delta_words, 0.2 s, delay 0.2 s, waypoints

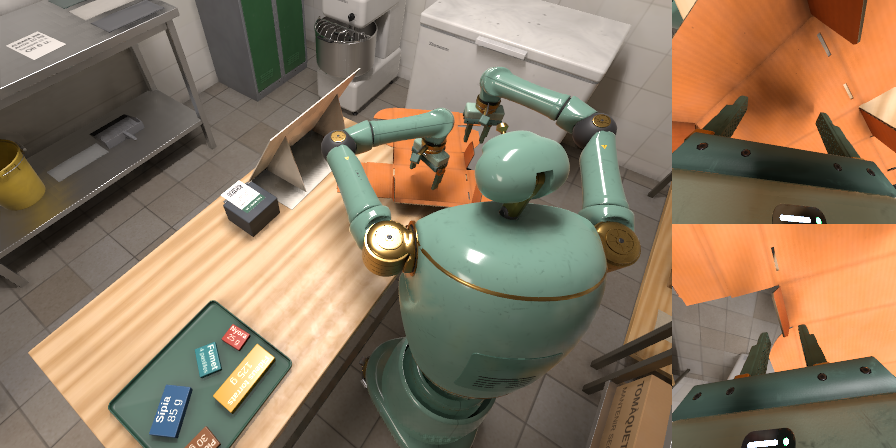R 458 818 943, 0 100 -1, -99 0 12, 40. L 282 859 815, 0 100 1, -54 -1 84, 96. Base. Camera 911, 0 81 59, 100 0 0

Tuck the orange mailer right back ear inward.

R down 1 near 1 tipaway 0 close 7 L right 5 down 37 cw 4 tipright 1 B500500500
